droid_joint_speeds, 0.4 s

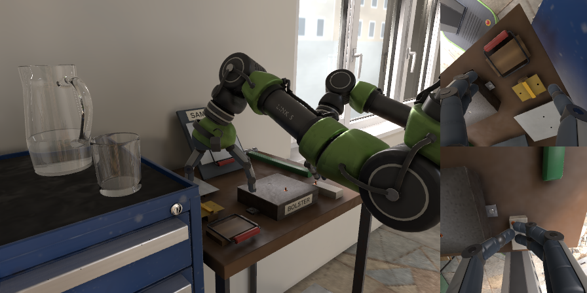R joints 7 -12 123 39 -98 114, 397 -191 50, 0 0 -100, -35 -94 0, 0, tips 0 -6 141, 12 8 144, -12 8 144. L joints -22 13 104 -27 -92 -136, 537 83 92, -8 -4 -100, 87 49 -9, 118, tips 0 68 146, 12 -67 147, -12 -67 147. Torso joints 638. Base. Camera 206 616 360, 50 -82 -28, -85 -52 -2

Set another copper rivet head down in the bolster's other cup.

[0.01, -0.02, -0.07, -0.01, 0.06, -0.06, 0.92, 0.000, 0.000, 0.002, 0.000, -0.002, 0.000, 0.000, -0.002, 0.002, 0.00, 0.00, 0.00, 0.00, 0.00, 0.00, 0.06, 0.000, 0.000, 0.000, 0.000, 0.000, 0.000, 0.000, 0.000, 0.000, 0.000, 0.000, 0.000, 0.000]
